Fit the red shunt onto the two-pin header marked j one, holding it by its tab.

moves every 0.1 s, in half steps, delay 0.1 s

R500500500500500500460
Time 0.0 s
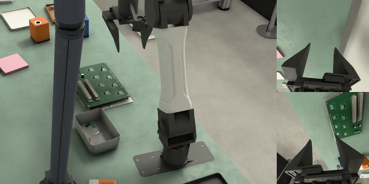C539 R507667510500600498406500467075 L368669461501600499406500467075

R495500487501502502460
R488500466501504502460
R482500436501508504462
R470500409502512506500
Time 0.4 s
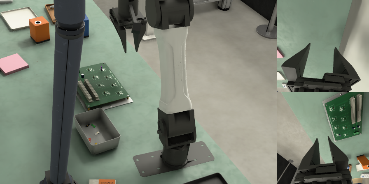C539 R506668507500600498405499468020 L368669461501600499406501467075

R461500389500514506500
R455504378500516506500
R454506374500518506500
R456508374500518506500
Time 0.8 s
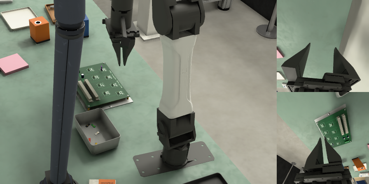C539 R499668488496600498403496476011 L368669461501600499406501467075

R458508373500518506500
R462510373499516504500
R466516378501516504500
R469526388501514502500
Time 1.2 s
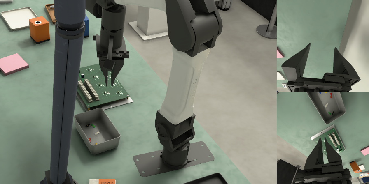C539 R492669467493600499401493486011 L368669461501600499406501467075

R474538401503510501500
R476546413503506501500
R482546430501504502500
R485542446
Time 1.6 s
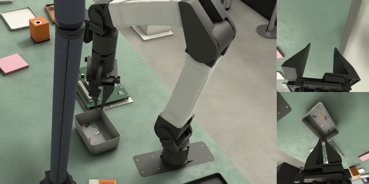C539 R487676450492600500401492492011 L368669461501600499406501467075

R492530465500502500500
hold
hold
R499502498
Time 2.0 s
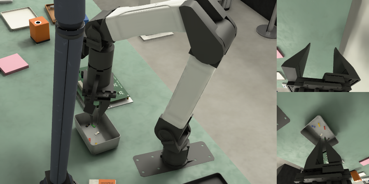C539 R485680444492600500401492493011 L368669461501600499406501467075

hold
R495500498
R490494495
R487494494
R489494498
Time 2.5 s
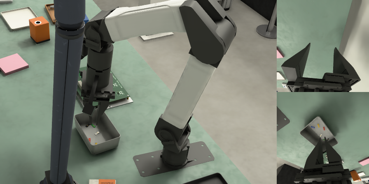C539 R484680443492600500401492493011 L368669461501600499406501467075

hold
hold
R497502499
R497514499500500500500
R497530499498500501500
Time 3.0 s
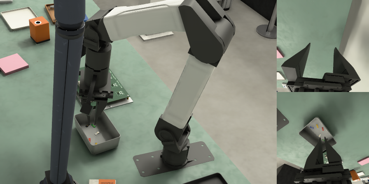C539 R483680443491600500401491493011 L368669461501600499406501467075

R499544496
R497546492
R496542495
R497536497
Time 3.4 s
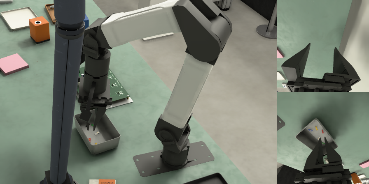C539 R483685443491600499401491493011 L368669461501600499406501467075

R499526496
hold
R501506497
hold
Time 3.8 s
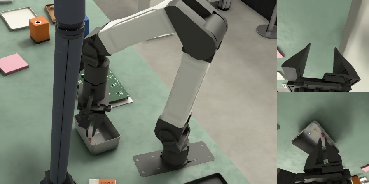C539 R482690442491600499401491493011 L368669461501600499406501467075

R501504497500498500500
R501510497502496499500
R501516497501494497500
R501522497
R500522500
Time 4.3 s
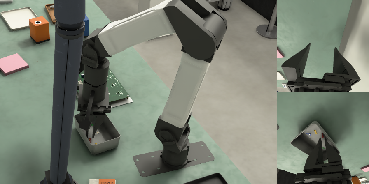C539 R482691442491600500401491491011 L368669461501600499406501467075

R500516500502498499500
hold
R502512499
hold
R502512499500498500497
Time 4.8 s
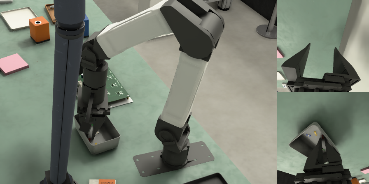C539 R482692442491600500401491490011 L368669461501600499406501467075

hold
R502512499502498499497
R502512499
R513518500500500494500
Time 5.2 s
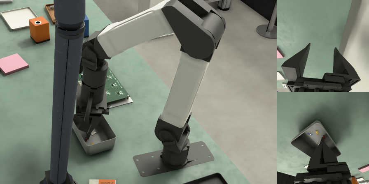C539 R481692442489599500401489489000 L368669461501600499406501467075

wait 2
R502496499501500497500
R497484503502500499511
R493484505502500493500
R487490507500500487500
